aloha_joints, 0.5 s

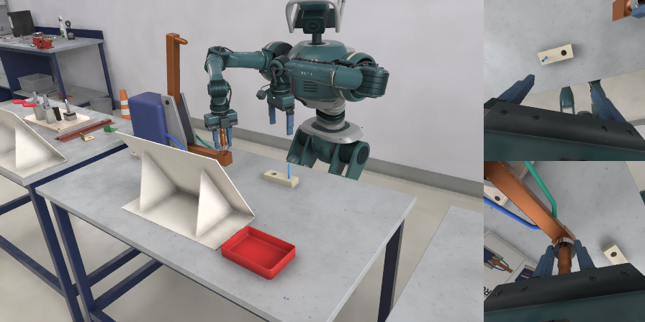R joints 103 5 -107 68 -72 81 -16, 522 5 130, 0 0 -100, -97 26 0, 38. L joints 107 46 -91 119 106 -93 60, 373 155 199, -1 -1 -100, -23 -97 1, 110. Torso joints 389. Base. Camera 1266 1132 710, -53 -73 -44, -79 61 -6
[1.867, 0.802, -1.594, 2.072, 1.852, -1.630, 1.047, 1.00, 1.798, 0.092, -1.865, 1.178, -1.253, 1.420, -0.279, 0.35, 0.389, 0.000, 0.000, 0.000]

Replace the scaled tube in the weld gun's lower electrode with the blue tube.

[1.869, 0.803, -1.593, 2.072, 1.854, -1.632, 1.046, 1.00, 1.762, 0.098, -1.798, 1.178, -1.316, 1.454, -1.336, 0.26, 0.388, 0.000, 0.000, 0.000]
